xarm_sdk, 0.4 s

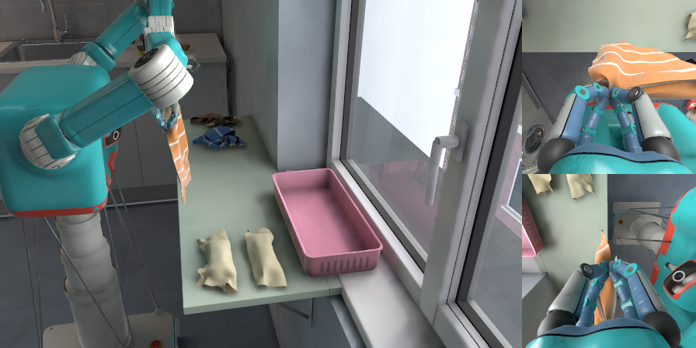R 295 -86 300, 0 -1 -100, -71 71 0, 2, tips 0 -7 124, 6 0 123, 0 8 124, -8 0 123. L 297 80 298, -2 1 -100, 71 -71 -2, 3, tips 0 8 122, 10 0 121, 0 -8 121, -7 0 122. Base. Camera 335 -1285 768, 15 87 -47, 98 -18 -1
right.set_servo_cartesian([294.6, -85.9, 299.7, -179.8, -0.5, -134.9])
right.set_gripper_position(11)
right.move_thumb(0.0, -6.7, 124.1)
right.move_index(6.2, 0.0, 123.1)
right.move_middle(0.0, 8.4, 123.6)
right.move_ring(-8.5, 0.0, 123.3)
left.set_servo_cartesian([297.1, 80.5, 298.4, -179.0, 0.6, 44.9])
left.set_gripper_position(22)
left.move_thumb(0.0, 8.4, 122.5)
left.move_index(9.7, 0.0, 120.7)
left.move_middle(0.0, -8.3, 121.0)
left.move_ring(-6.9, 0.0, 122.1)
base.move(0.0, 0.0, 0.0)

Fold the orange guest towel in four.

right.set_servo_cartesian([295.0, -85.3, 301.5, -179.9, -0.6, -134.9])
right.set_gripper_position(0)
right.move_thumb(0.0, 17.1, 106.7)
right.move_index(-24.2, 0.0, 97.2)
right.move_middle(0.0, -23.1, 97.6)
right.move_ring(22.9, 0.0, 98.4)
left.set_servo_cartesian([296.9, 79.7, 300.5, -178.9, 0.7, 44.8])
left.set_gripper_position(0)
left.move_thumb(0.0, -13.2, 107.4)
left.move_index(-15.8, 0.0, 101.6)
left.move_middle(0.0, 17.4, 100.9)
left.move_ring(21.3, 0.0, 98.4)
base.move(-0.1, 0.0, 0.0)
